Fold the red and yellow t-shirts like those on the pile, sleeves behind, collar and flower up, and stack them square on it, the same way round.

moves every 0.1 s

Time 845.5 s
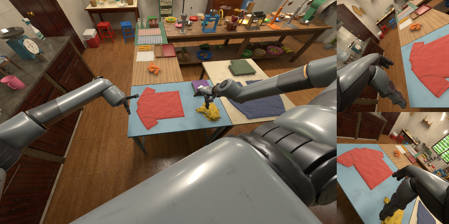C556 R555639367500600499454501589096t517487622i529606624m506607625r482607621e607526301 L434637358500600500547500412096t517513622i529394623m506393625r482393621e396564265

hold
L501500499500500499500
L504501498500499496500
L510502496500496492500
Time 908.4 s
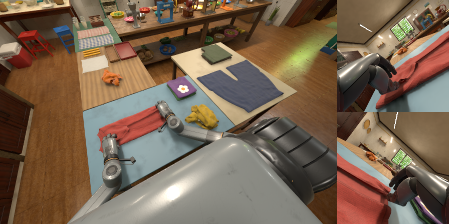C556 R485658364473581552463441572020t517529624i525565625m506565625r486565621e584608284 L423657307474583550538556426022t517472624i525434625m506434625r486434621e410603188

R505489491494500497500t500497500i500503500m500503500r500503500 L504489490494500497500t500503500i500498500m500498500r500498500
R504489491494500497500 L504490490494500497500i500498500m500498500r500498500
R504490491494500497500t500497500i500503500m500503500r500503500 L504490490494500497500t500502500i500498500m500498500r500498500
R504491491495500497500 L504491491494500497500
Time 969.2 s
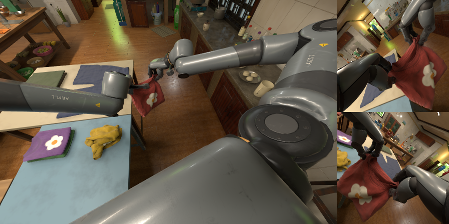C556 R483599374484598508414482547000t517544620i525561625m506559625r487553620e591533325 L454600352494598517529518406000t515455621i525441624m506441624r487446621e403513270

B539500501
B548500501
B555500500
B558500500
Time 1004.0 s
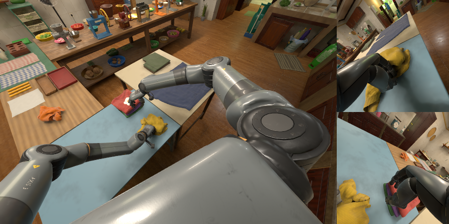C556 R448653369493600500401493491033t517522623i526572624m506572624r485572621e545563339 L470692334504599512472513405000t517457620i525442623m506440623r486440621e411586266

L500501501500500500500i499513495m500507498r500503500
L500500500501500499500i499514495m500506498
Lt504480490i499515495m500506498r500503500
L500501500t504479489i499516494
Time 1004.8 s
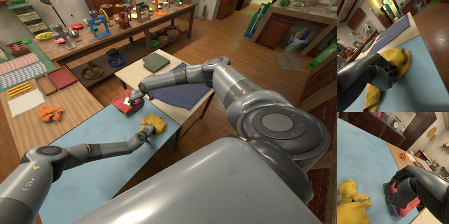C556 R448653369493600500401493491033t517522623i526572624m506572624r485572621e545563339 L470692334504599513472514405000t516455620i525442624m506442623r487445621e411587265

Lt505477488i499517493
Lm500508497
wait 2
L499499497
L498497494
L497496493
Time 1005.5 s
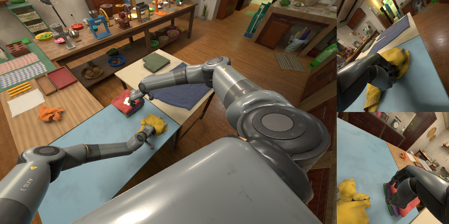C556 R448653369493600500401493491033t517522623i526572624m506572624r485572621e544563339 L469691333504599513472514405000t516455620i525442624m506442624r487445621e410586265

L498496493
L498496493
L498496492
L496495490500498500500
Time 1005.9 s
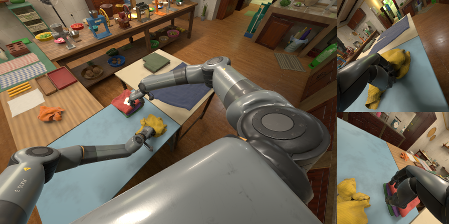C556 R448653369493600500401493491033t517522623i526572624m506572624r485572621e545563339 L469690329504599513472514405000t516455620i525442624m506442624r487446621e407584264

L494495488500496500500e492494498
L494495487500495500500e492494498
L494494487500495500500e491495496
L493494487500495500500r500501500e491496495
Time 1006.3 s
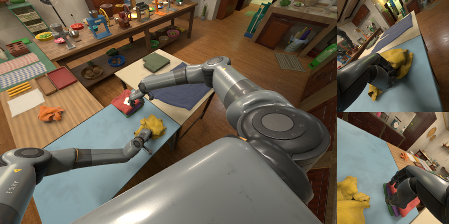C556 R448653369493600500401493491033t517522623i526572624m506572624r485572621e545563339 L466687324503599514479514403000t516455620i525442624m506442624r487446621e403582262

L493494487500495500500m500509496
L494494487500495500500
L494495488500495500500
L497497492500497500500
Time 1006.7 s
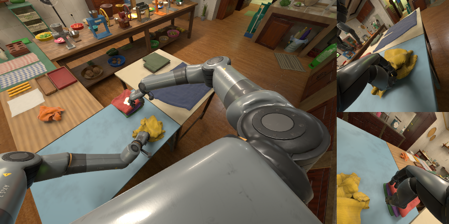C556 R448653369493600500401493491033t517522623i526572624m506572624r485572621e545563339 L463684318502599514487514402000t516455620i525442624m506443624r487447621e400580259

L499499497
hold
hold
hold
hold
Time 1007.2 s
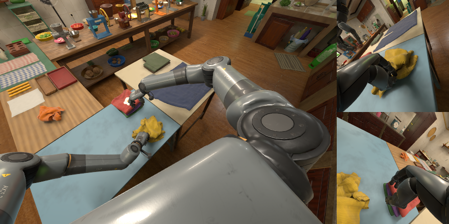C556 R448653369493600500401493491033t517522623i526572624m506572624r485572621e545563339 L463684318502599514487514402000t516455620i525442624m506443624r487447621e399580259

hold
hold
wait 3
R499500498500501500500 L492497494
R498500496i500501500m500501500 L485495488e488491493
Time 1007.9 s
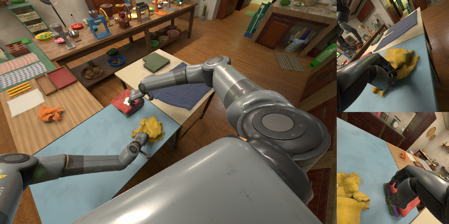C556 R448653368493600500401493491033t517522623i526572624m506572624r485572621e544563339 L460684316502599514487514402000t516455620i525442624m506443624r487447621e398579257

R497500495500502500500i500500501m500500501 L482495486499499500500
R497501494500503500500 L483494487
R498500495500502500500i500499500m500499500e496492502 L483495486499500500500
R499500496500502500500r500499500e496492502 L483495486
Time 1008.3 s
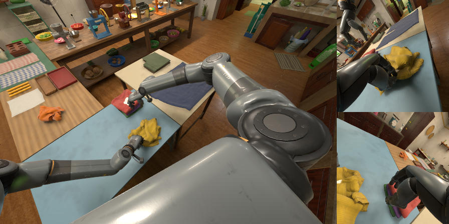C556 R447653366493600500400493495033t517522623i526571625m506572625r485572621e544561339 L453681310502599513487513402000t516455620i525442624m506443624r487447621e392575253

R498500495500502500500 L483494486499500500500
R498500495500502500500 L483494487
R498500496500503500500 L483495487499500501500e489488489
R498501495 L483495486
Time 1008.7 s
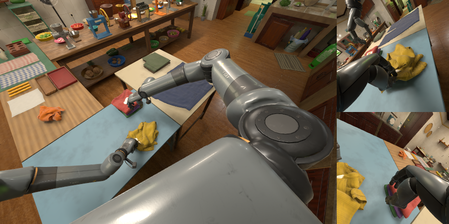C556 R446653364493600500400493498033t517522623i526571624m506571624r485571621e543558340 L445679304501599512487512402000t516455620i525442624m506443624r487447621e387571248

R497501496500502500500t500504500i500498500m500499500 L483494487499500500500e489492482
R498501496500503500500t500501500i500500501m500499500 L483495487e488495476
R497500495i500500501m500500501 L482495488499500500500
R498500495500502500500i500501500m500500501 L482495488
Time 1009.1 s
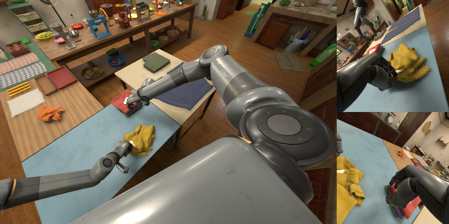C556 R445654362493600500400493502031t517523623i526571625m506571625r485571621e541555340 L437676299501599510487511401000t516455620i525442624m506443624r487447621e382567239

R498500496500503500500i500500499m500501500 L482496489
R498500495m500500499 L482497488499500500500
R498500495500502500500 L482496488
R498500496500503500500r500499500e510515498 L482496489499500500500e495489487
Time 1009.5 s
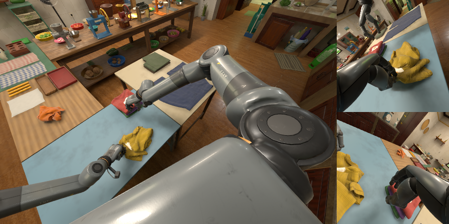C556 R444654360494600500400494505032t517523623i526571624m506571624r485571621e541555340 L429674293501600509487509401000t516455620i525442624m506443624r487447621e379563231

R498501496e510515497 L482496489e495488487
R498501496500502501500e507511498 L481496489e496490485
R498500496500502501500 L482497489499500500500
R498501495500502500500i500499500m500499500 L482496489
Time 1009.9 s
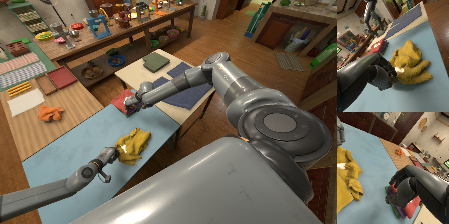C556 R443654358493600500401493508032t517523623i526571624m506571624r485570621e544561339 L421673288501600508487508401000t516455620i525442624m506443624r487447621e377559225

R498500495500503500500t500504500 L481496488
R498500495500503500500t500501500 L482496488499500500500
R498500496501502500500t500504499i500499500 L482496489
R498501496500502500500t500498500i500500501 L483497490e499491488
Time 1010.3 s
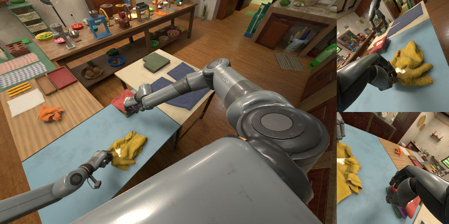C556 R442654356493600501401493512028t517526623i526570624m506570624r485570621e546565338 L413671283501600508487508401000t516455620i525442624m506443624r487447621e376555217

L490498494
L497499498
hold
Ri500500499 L500500500
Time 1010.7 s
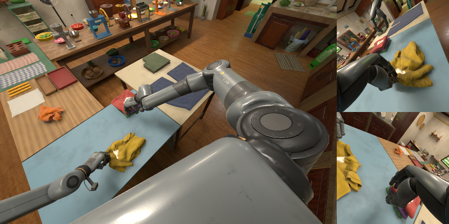C556 R442655356493600501401493513030t517523623i526570625m506570624r485570621e547566338 L411671282501600507487508401000t516455620i525442624m506443624r487447621e376554215

hold
hold
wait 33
R499502497500497500500 L498508500500499500500
R498504495500493500500 L495516501
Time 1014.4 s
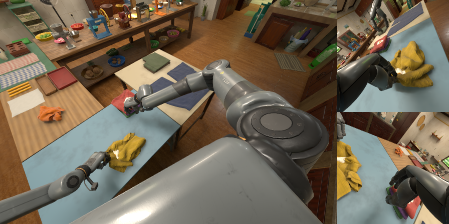C556 R441655355493600501401493511030t517523623i526570624m506570624r485570621e546566338 L411673282501600507488507401000t516455620i525442624m506443624r487447621e376555215

R497505494500492500500 L494519501500498500500
R497505494500493499500 L494520501
R498506493500493499500 L494519501500498500500
R498505494500492500500 L495518501
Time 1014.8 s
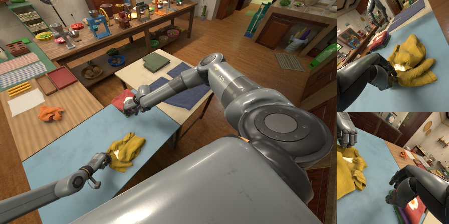C556 R440657353494600500400494500030t517523623i526570624m506570624r485570621e540561339 L408681283501600507490507401000t516455620i525442624m506443624r487447621e377561218

R499505495500492500500 L495519500500498500500e503513509
R498505495501493499500 L494517501
R498505495501493499500 L496510501t503484493i499513495m500506498r500499500
R497504494500492500500m500501500r500501500e497511498 Lt502500500i500504499m500501500r500495500
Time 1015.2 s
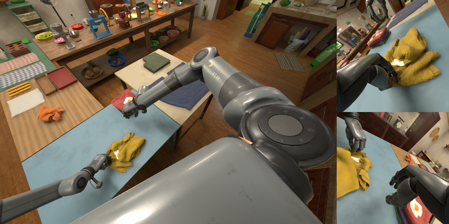C556 R440659351494600500401494488030t517523623i526570624m506570624r485570621e534557339 L406688283501600507492508401000t516455620i525442624m506443624r487447621e378566221

R498505494500492500500 Lt501511503i500498501m500497501r499492500
R499505493500493499500 Lt501512503i500497501
R499505494500493499500 Lt500517503i501492501m500493501r499493500
R497505494500492500500t500499500i500501500 L499499500t500506501i500497500m500498500r500498500
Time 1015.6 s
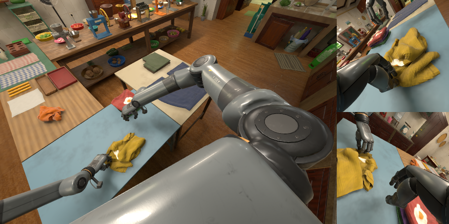C556 R438662348495600500403495477031t517523623i526570624m506571624r485571621e534563338 L406688283501600507492507401012t517467624i525439625m506439625r486439621e378566221

R497505494500492500500 Lt500507500i501494500m500494500r499494500
R498505495500493500500 L500498499500499500500t500500499i500499500m500499500r500499500
R498505495500493500500 L500491496499496500500t500503500i500496500m500496500r500496500
R498505495500493499500 L500484493499494500500i500499500m500498500
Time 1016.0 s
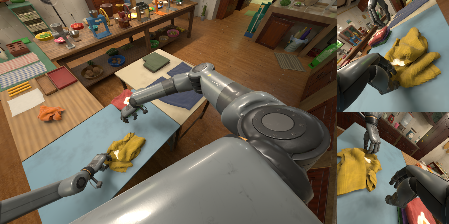C556 R437664345495600499406495466032t517523623i526571624m506571624r485571621e533569336 L406686282501600507495507400020t517471623i525435625m506435625r486435621e378564219

R498505494500493499500 L500481492499493501500t500503501i500498500m500497500r500497500
R498505493500492500500 L499481492498493500500t500502500i500498500
R498505494500492500500 L499481492498493500500
R498505495500493500500 L501482493499492500500
